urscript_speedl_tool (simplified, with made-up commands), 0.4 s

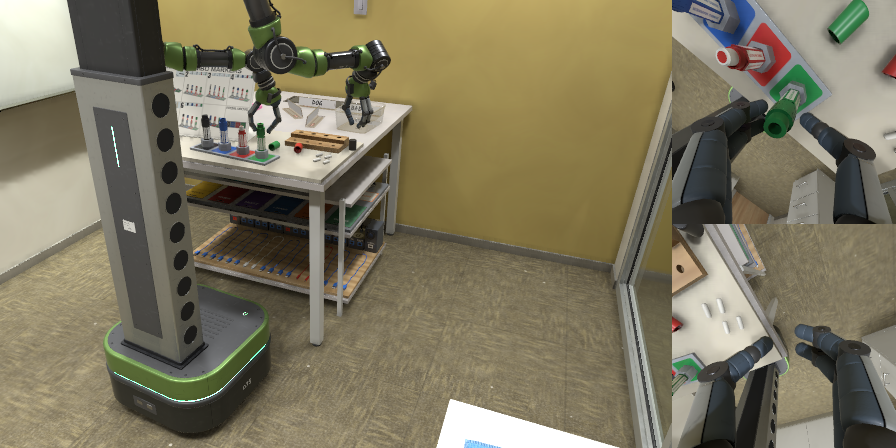R 78 500 1768, 0 100 0, 75 0 -67, 24, tips 0 -21 145, 12 20 147, -12 20 147. L -255 551 1853, -23 97 -5, 95 24 20, 35, tips 0 26 146, 12 -26 147, -12 -25 146. Base. Camera 1437, 1 45 89, 100 -2 0

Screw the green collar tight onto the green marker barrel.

right: speedl(in_tool([0.000, 0.000, 0.000, 0.00, 0.00, 0.00]), a=5)
right: rq_move(207)
right: set_thumb([0.000, 0.000, 0.000])
right: set_index([0.000, 0.000, 0.000])
right: set_middle([0.000, 0.000, 0.000])
left: speedl(in_tool([0.000, -0.002, 0.002, 0.00, 0.00, 0.02]), a=5)
left: rq_move(219)
left: set_thumb([0.000, -0.012, 0.000])
left: set_index([0.000, 0.012, 0.000])
left: set_middle([0.000, 0.017, 0.001])
set_base([0.000, 0.000, 0.000])
